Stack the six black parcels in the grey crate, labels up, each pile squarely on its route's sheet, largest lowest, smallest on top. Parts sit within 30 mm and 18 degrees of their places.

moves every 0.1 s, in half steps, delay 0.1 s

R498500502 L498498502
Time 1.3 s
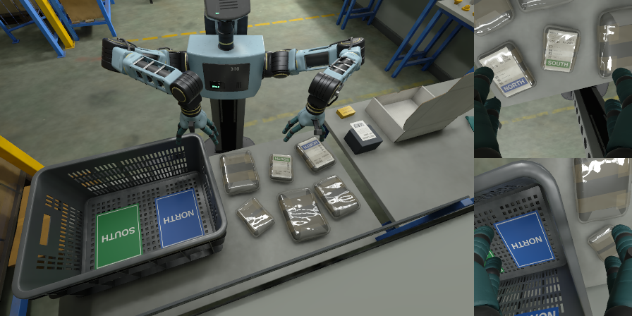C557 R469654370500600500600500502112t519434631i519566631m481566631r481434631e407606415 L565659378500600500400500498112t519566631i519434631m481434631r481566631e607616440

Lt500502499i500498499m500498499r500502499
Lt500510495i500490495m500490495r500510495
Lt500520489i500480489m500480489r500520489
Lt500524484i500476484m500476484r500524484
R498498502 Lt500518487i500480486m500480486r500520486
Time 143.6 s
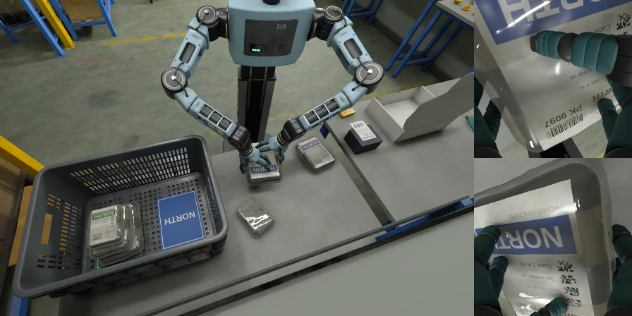C557 R526712375538593495408538513106t519440633i519562632m481571628r481441633e446633417 L540712392463593506408462513112t518560632i519429628m481438632r481559633e621625418

R491362493502526500500 L486360476498526500500
R489362491502530500500 L484362472498530500500
R486362490502532500500 L484362470500534500500
R484360490502534500500 L481360468500534500500
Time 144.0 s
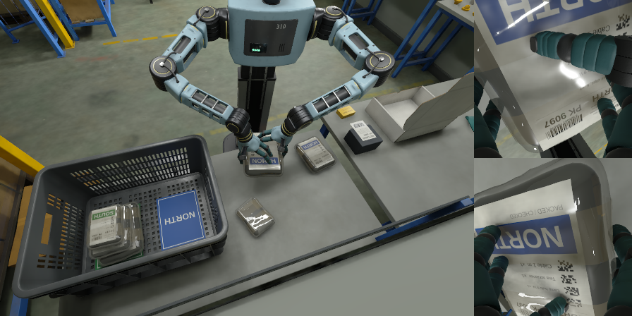C557 R524690374537592490411538524106t519440633i519563632m481571628r481441633e439622418 L539690388464593510410463523112t518560632i519429628m481438631r481558633e623615417

R486360490502534500500e490464501 L481358468500536500500e466446485
R486362490502534500500e488440502 L481360468498534500500e462448485
R489374491502530500500 L482372472498532502500e458450486
R491390493502526500500 L485390476498528502500
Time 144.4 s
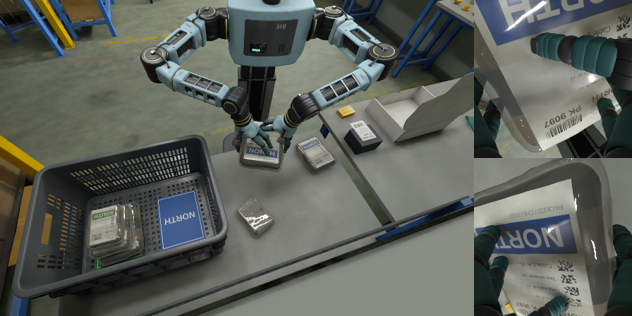C557 R520668371534592484416538539106t519440633i519563632m481572628r481441633e435615419 L538668382466593517416463539112t518560632i519429628m481438631r481558633e620607416

R497416496502520500500 L486416484498522500500
R502442500502514500500 L489442491498516500500
R504466501 L490466497
hold
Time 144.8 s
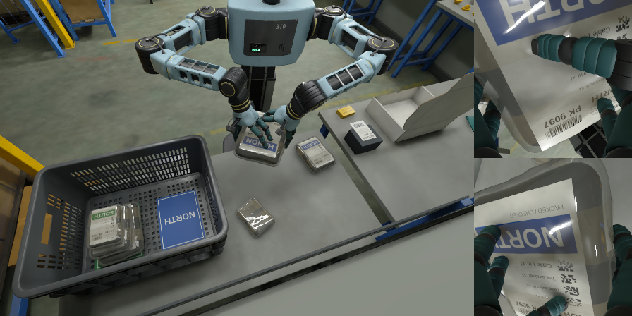C557 R518653370532592480422538549106t519440633i519563632m481571628r481442633e434607420 L536653379469593520421462549112t518559632i519429628m481438631r481558633e615601414

hold
hold
hold
B500498500
B500495502
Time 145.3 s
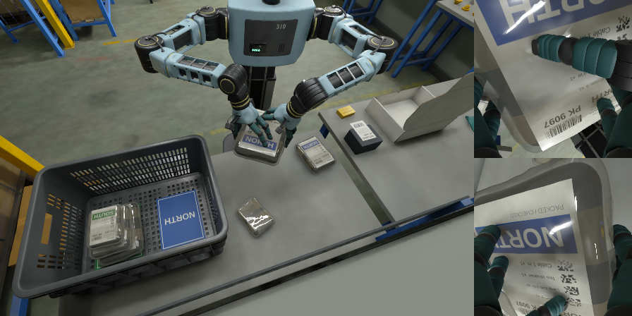C557 R517651370532592479422538550106t519441633i519563632m481571628r481442633e434606420 L536652378469593521422462550112t518559632i519429628m481438631r481558633e614600414

L493496505 B501489506
L490496503498504500500 B502482509
L488496504 B502476512
B502470515
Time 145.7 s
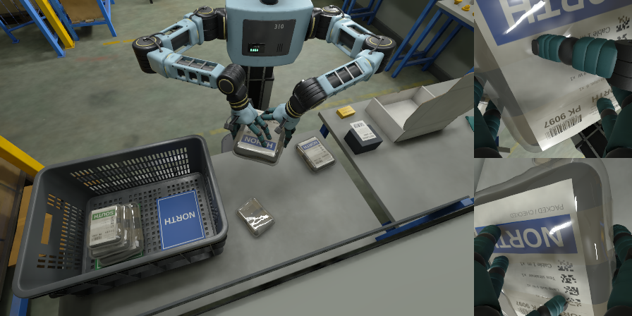C557 R516651369532593480421538549106t519441633i519563632m481571628r481442633e431606418 L535651378468592521421462549112t518559632i519429628m481438631r481558633e611600415

B503465518
R505496503500502500500 B503459520
B504455522
R506498503 B504450525
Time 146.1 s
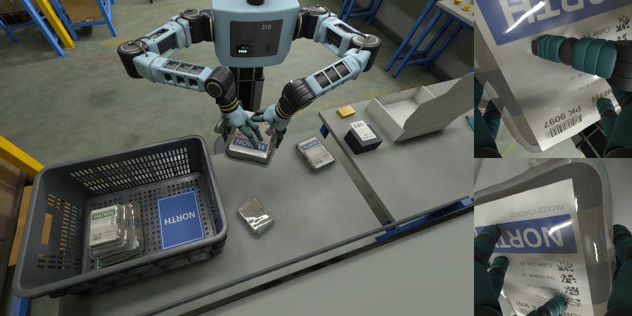C557 R508651367533592481419538545106t519441633i519563632m481571628r481442633e421606412 L526651376467593519419462545112t518559632i519429628m481438631r481558633e601601417

B505446528
B505442530
B506438531
B506435532
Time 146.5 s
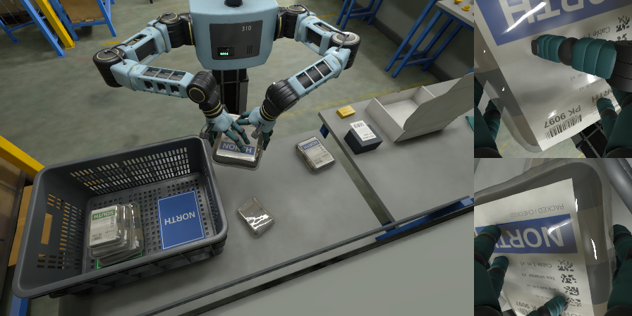C557 R497651363534592483416538540106t519441633i519563632m481571628r481442633e406606400 L515651373466593517416462540112t518559633i519429628m481437631r481558633e585601419

B507433533
B507431534
B507430535
B507429536
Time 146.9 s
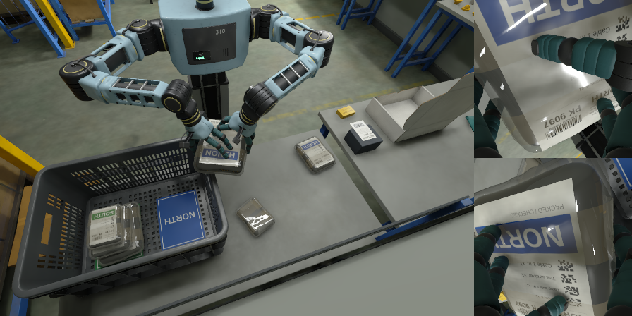C557 R481651355536592487413538531106t519441633i519563632m481571628r481442633e388606384 L497651367465593513413462531112t518559633i519429628m481437631r481558633e564601420

B507429536
B507429536
B507430536
B507431535
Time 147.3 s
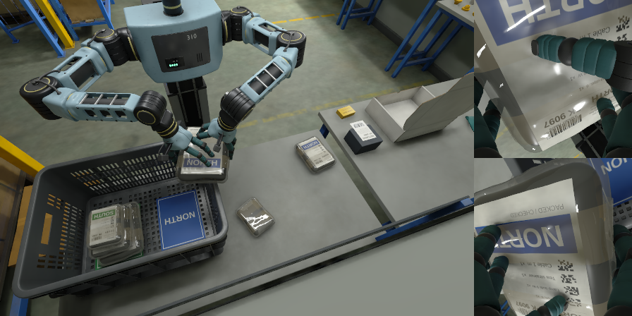C557 R468651347537592490410538523106t519441633i519563632m481571628r481442633e371606365 L483651361464593510410462522112t518559633i519429628m481437631r481558633e543601419

B506433534
B506435532
B506438531
B505441529
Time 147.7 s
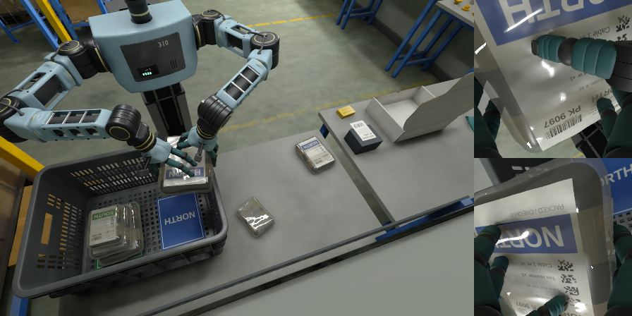C557 R454651335538592494408538513106t519441633i519563632m481571628r481442633e357606346 L467651351463593506408462512112t518559633i519429628m481437631r481558633e522601417

B505445528
B504449526
B504454523
B503459520
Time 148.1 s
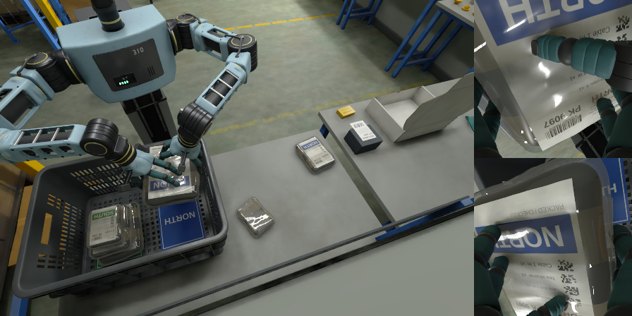C557 R444651326538592498408538505106t519441633i519563632m481571628r481442633e347606329 L456651343463593503407462505112t518559633i519429628m481437631r481558633e506600413

B503465518
B503470515
B502476512
B501481509
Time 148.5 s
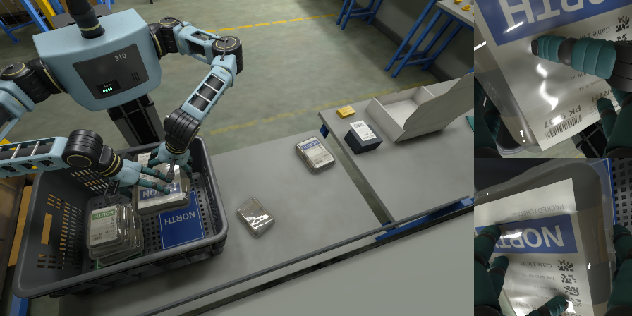C557 R438651319538592500408538500106t519441633i519563632m481571628r481442633e341606317 L449651337462593501407462500112t518559633i519429628m481437631r481558633e495601409

B501488507
B501494503
hold
hold
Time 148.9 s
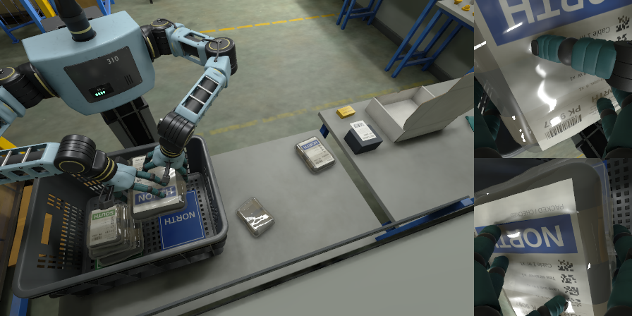C557 R435651317538592500408538498106t519441633i519563632m481571628r481442633e339606312 L446651334462593500407462498112t518559633i519429628m481437631r481558633e491600408

hold
hold
hold
R503508506 L490508497
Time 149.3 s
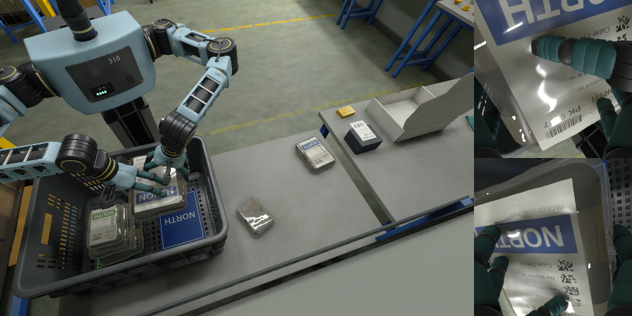C557 R436651317538592500408538498106t519441633i519563632m481571628r481442633e338606312 L447651335462593500407462498112t518559633i519429628m481437631r481558633e491600408

R505522503 L490522497
R504550499 L489550493
R501576496 L488576490
R501604492 L486604486498502500500
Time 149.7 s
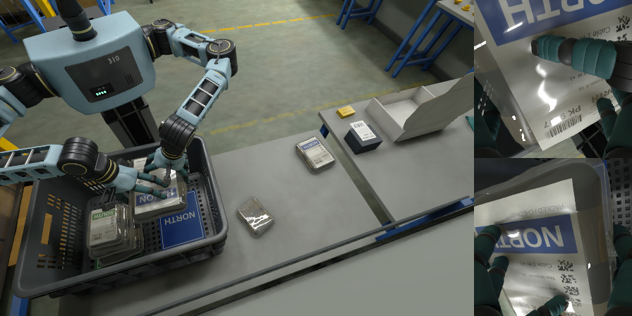C557 R436655317538592500408538498106t519441633i519563632m481571628r481442633e338607312 L446655334462593500407462498112t518559633i519429628m481437631r481558633e491602407

R499624490 L486622484
R499636492 L484634486
R499642496 L486640490r500495501
R502646502 L487646494
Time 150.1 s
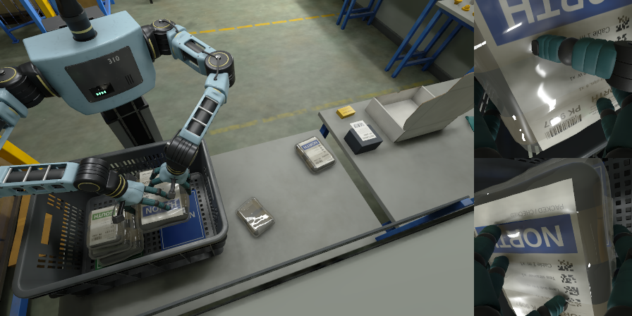C557 R435673314538593501407538498106t519441633i519563632m481571628r481442633e338615313 L446673332462592501408462498112t518559633i519429628m481437631r481557633e489611404

R503650504e529554508 L490650497
R505650507e534558511 L490650499
R505646507e538560515 L490646501
R505634507 L490634501
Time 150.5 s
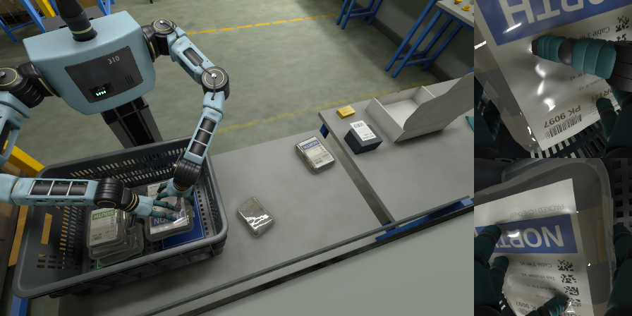C557 R434698313538593501407538498106t519441633i519563632m481571628r481442633e340624314 L445698331462592501408462498112t518559633i519429628m481437631r481557633e484624402

R505618507 L490618501
R505594507 L490594501
R505570507 L490570501
R505544507 L490544499
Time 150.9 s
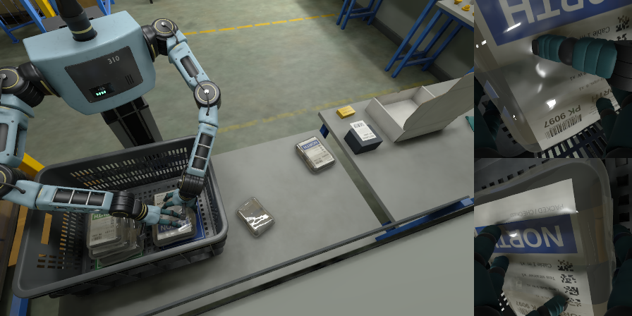C557 R434719313538593501407538498106t519441633i519563632m481571628r481442633e345633317 L445719331462592501408462498112t518559633i519429628m481437631r481557633e476635400

R507524507 L492526499
R507510507
R507502507
L490500501
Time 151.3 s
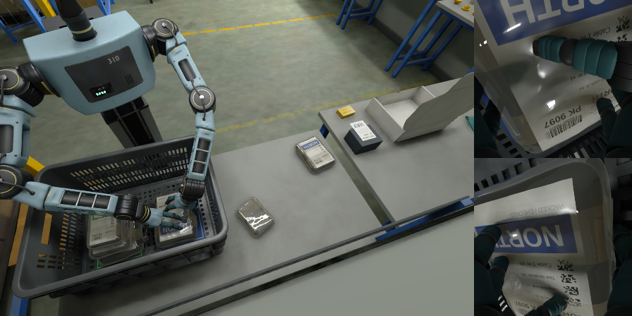C557 R434725313538592500408538498106t519441633i519563632m481571629r481442633e346636318 L445725331462593500407462498112t518559633i519429628m481438631r481557633e473638399

hold
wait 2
R507496507t500499500i500493502m500485505r500503501 L490498501t500501500i500515505m500507502r500497501
R507494507t500491496i500503498m500495501r500493497 L492496501t500509497i500505502m500497499r500507498
R507492507t500483492i500513493m500505496r500483492 L492492501t500517492i500495497m500487494r500518492
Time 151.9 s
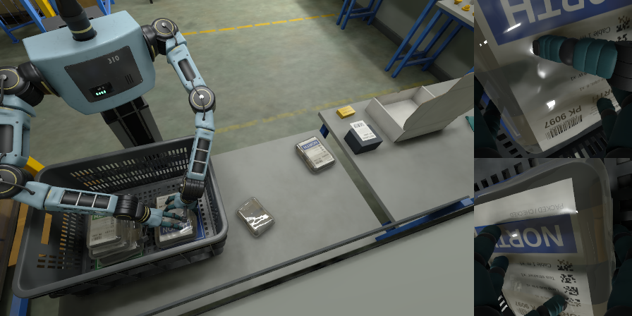C557 R434725313538592500408538498106t519440633i519563632m481571629r481442633e346637318 L445725331462593500407462498112t518560632i519429628m481438631r481558633e473638399

R507488505t500482491i500516492m500508495r500480491 L492488501t500517491i500491495m500484492r500521490
R503478504i500514492m500507495r500485492 L494480503i500492495m500485492
R500468502i500507496 L498468502t500505497i500494496m500492495
R498446502m500502499 L498446502i500498498m500497498
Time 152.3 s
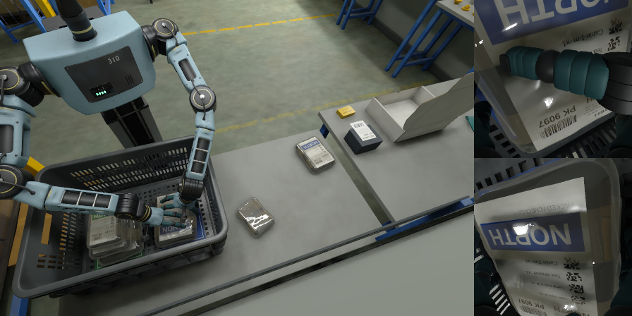C557 R435724314538592501408538499112t519423625i519575626m481577624r481426626e347636318 L444724330462593500407462499112t518576625i519423625m481426626r481574626e473637399

R500422502 L500420502
R500390502m500499501 L501390504i500501501e546436508
R500368502 L501366504
R498354502m500499500e479436483 L501352504
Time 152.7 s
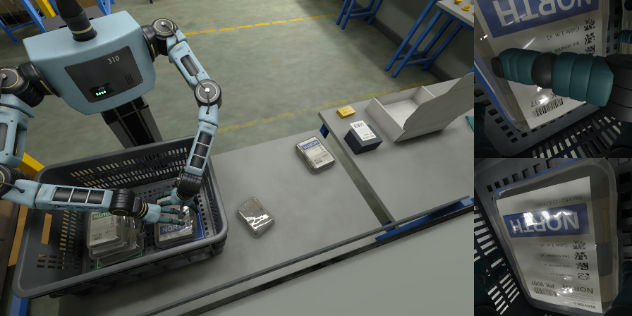C557 R435715314538592500408538499112t519420623i519579623m481580622r481421623e343631316 L444715330462593500407462499112t518579623i519420622m481420623r481579623e479631400

R499348504e482430484 L499348504
R501346504e486434488 L498346502
R500344502e489440491 L500344502
R500342502e489440493 L498342502
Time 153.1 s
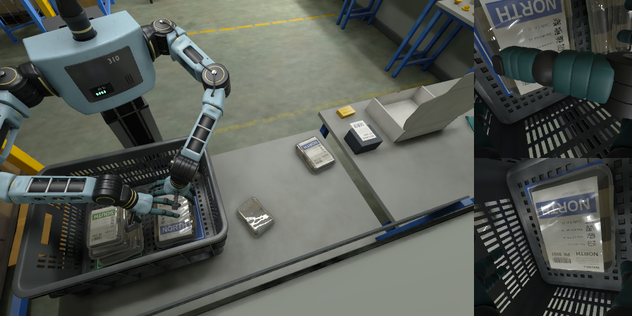C557 R435691314538592500408538499112t519420623i519579623m481579623r481421623e339620313 L444691330463593499407463499112t518579623i519420623m481420623r481579623e486618402

R500344502 L501344504e507428507
R501360504 L499360504
R501380504 L501380504
R499412504 L499414504
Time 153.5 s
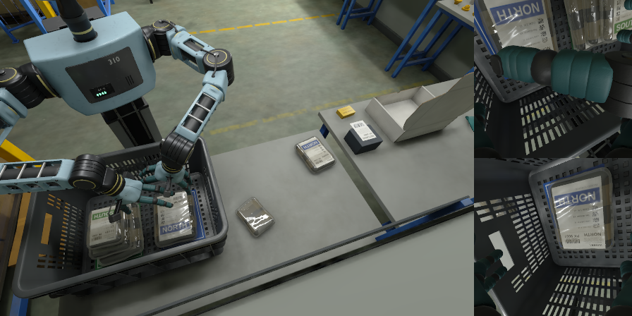C557 R435666314538592500408538499112t519420623i519579623m481579623r481421623e337610312 L444666330463593499407463499112t518579623i519420623m481420623r481579623e488606404

R498440502 L498440502
R500466502 L498466502
hold
R500494502
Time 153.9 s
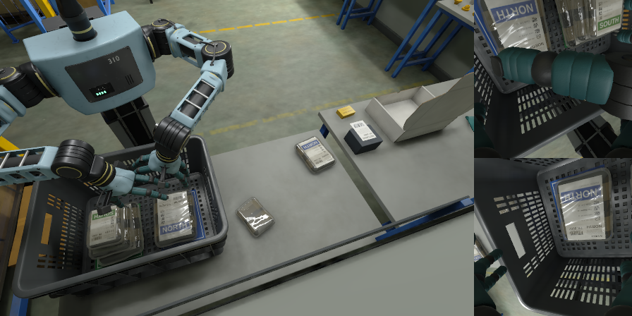C557 R435651314538592500408538499112t519420623i519579623m481579623r481421623e338606313 L444651330462593500407462499112t518579623i519420623m481420623r481579623e488601404

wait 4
R501500504 L501500504
hold
hold
R501498504
L501498504
hold
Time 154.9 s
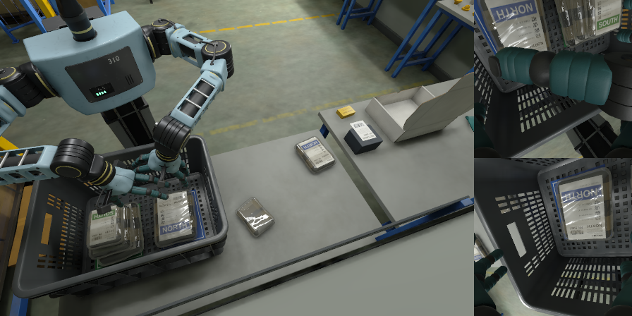C557 R435651314538593500407538499112t519420623i519579623m481579623r481421623e338606313 L444651331462593500407462499112t518579623i519420623m481420623r481579623e488601404

hold
B502503499
B508510498
B516520495
B525530493
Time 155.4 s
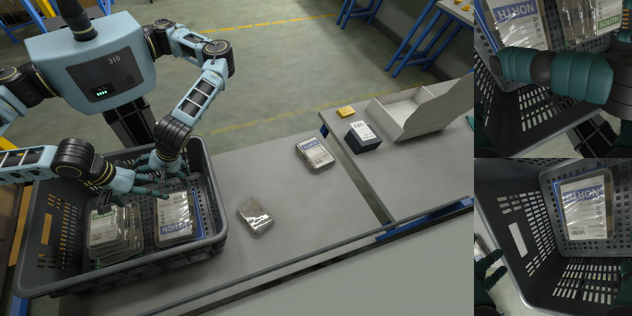C557 R437650314538592500408538500112t519420623i519579623m481579623r481421623e340606313 L446650330463593500407463500112t518579623i519420623m481420623r481579623e490601404

B532539490
B538546489
B541550488
B542551488
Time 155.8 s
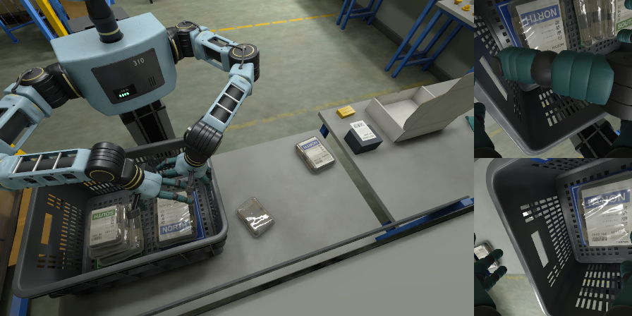C557 R456651310538593499407538502112t519420623i519579623m481579623r481421623e357606312 L466651327462593501407462502112t518579623i519420623m481420623r481579623e509601400

B541549488
B538546488
B534540490
B527532492
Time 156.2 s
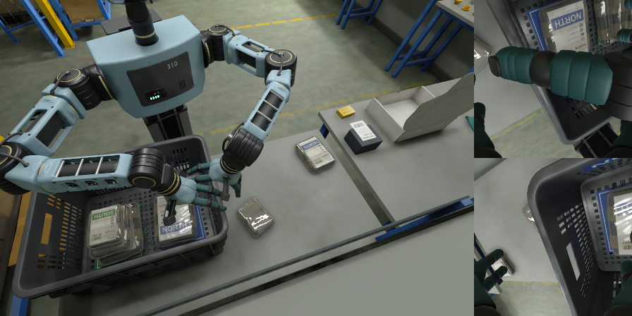C557 R478651306538593498408538505112t519420623i519579623m481579623r481421623e378606311 L488651322462593502408462506112t518579623i519420623m481420623r481579623e534601394

B519523495
B510512497
hold
hold
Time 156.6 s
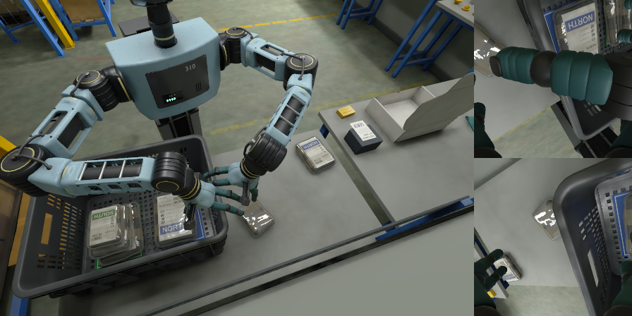C557 R488651304537593497408537507112t519420623i519579623m481579623r481421623e389605311 L498651320462592503408462507112t518579623i519420623m481420623r481579623e547600390

hold
hold
hold
hold
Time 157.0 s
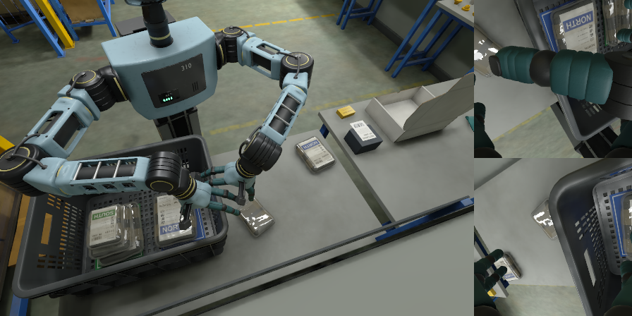C557 R486651304538592497408538507112t519420623i519579623m481579623r481421623e389606310 L496651320462593503408462507112t518579623i519420623m481420623r481579623e546601390

hold
hold
hold
hold
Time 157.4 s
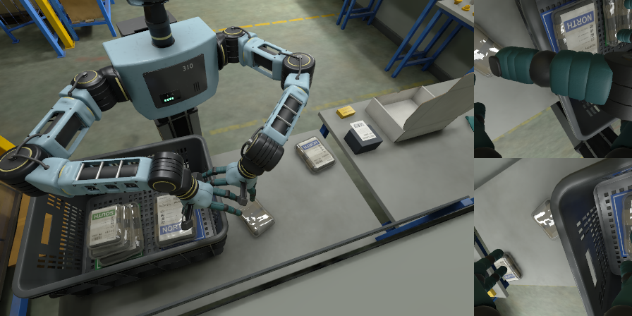C557 R486651304538593497408538507112t519420623i519579623m481579623r481421623e389606310 L497651320462593503408462507112t518579623i519420623m481420623r481579623e546601390

hold
R498500502 L503500504
R489498506501494504500 L510504511500498498500t500510494i500491494m500491494r500509494
R475498510499488508500 L521512523500496498500
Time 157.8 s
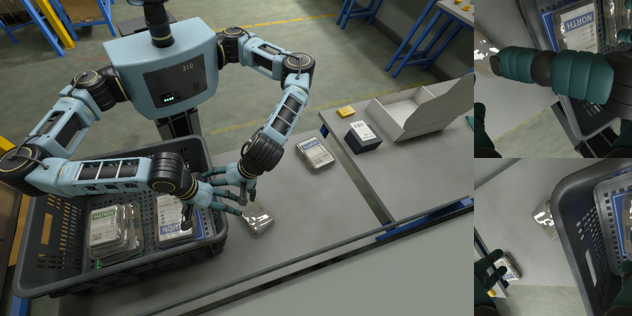C557 R486651304538593497408538507112t519420623i519579623m481579623r481421623e389606310 L497651320462593503408462507112t518580623i519420623m481420623r481580623e546601390

R450498515498474516500 L546526542499494496500t500507495r500508495
R424502523495460525500 L569540561499490494500
R397502531495444535500 L594552580501486490500
R380502535492436542500 L610562594500484488500
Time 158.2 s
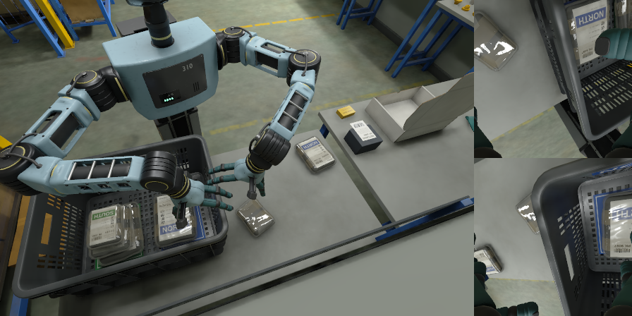C557 R477651306529596501405529492112t519420623i519579623m481579623r481421623e386605311 L505655326465594501407465503112t518588618i519412618m481413618r481589617e552602396

R378502535490436542500 L619568602502482486500
R387502532489440538500 L622570604502482486500e554516614
R413502524490454530500 L622570604502482486500e545516617
R440502517493468521500 L622570604502482488500e534518614
